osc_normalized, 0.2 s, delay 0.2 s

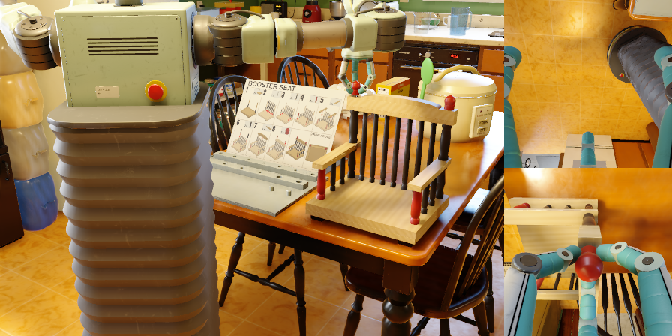R 378 -566 338, 0 0 -100, 44 -90 0, 20, tips 0 -17 146, 17 9 145, -15 9 146. L 511 253 464, 0 0 -100, 0 -100 0, 142, tips 0 82 147, 71 -41 147, -71 -41 147. Base. Camera -1219 -295 712, 93 2 -36, 2 -100 -2

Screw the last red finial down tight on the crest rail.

[0.000, 0.000, 0.000, 0.001, 0.000, -0.098, 0.93, 0.000, 0.000, 0.000, 0.006, 0.004, 0.005, -0.010, 0.004, 0.003, 0.000, 0.000, 0.000, 0.000, 0.000, 0.000, -1.00, 0.000, 0.000, 0.000, 0.000, 0.000, 0.000, 0.000, 0.000, 0.000, 0.000, 0.000, 0.000]
